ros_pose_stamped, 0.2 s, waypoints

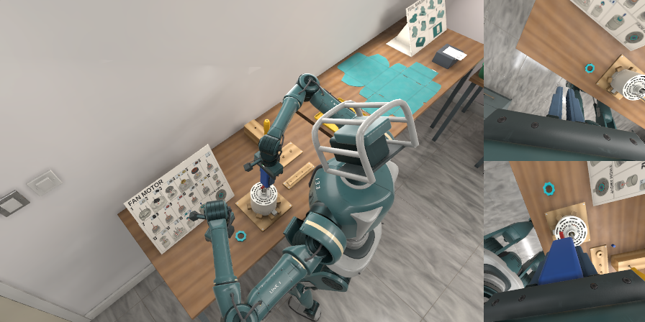R 325 30 1064, 1 0 -100, 96 -27 1, 42. L 321 332 1079, 0 0 -100, 10 -99 0, 9. Base. Camera -11 625 2147, 35 -46 -82, -83 -56 -4
right_pose: {position: {x: 0.3252, y: 0.0304, z: 1.0641}, orientation: {x: 0.797, y: 0.604, z: 0.005, w: 0.004}}
right_gripper: {position: 0.0418}
left_pose: {position: {x: 0.3208, y: 0.3316, z: 1.0789}, orientation: {x: 0.999, y: 0.051, z: -0.001, w: 0.002}}
left_gripper: {position: 0.0086}
base: {forward: 0.0000, left: 0.0000, turn_left: 0.000}

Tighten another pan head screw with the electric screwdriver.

right_pose: {position: {x: 0.3195, y: 0.0223, z: 1.0641}, orientation: {x: 0.798, y: 0.603, z: 0.003, w: 0.003}}
right_gripper: {position: 0.0319}
left_pose: {position: {x: 0.3209, y: 0.3317, z: 1.0792}, orientation: {x: 0.999, y: 0.051, z: -0.001, w: 0.002}}
left_gripper: {position: 0.0093}
base: {forward: 0.0000, left: -0.0001, turn_left: 0.000}
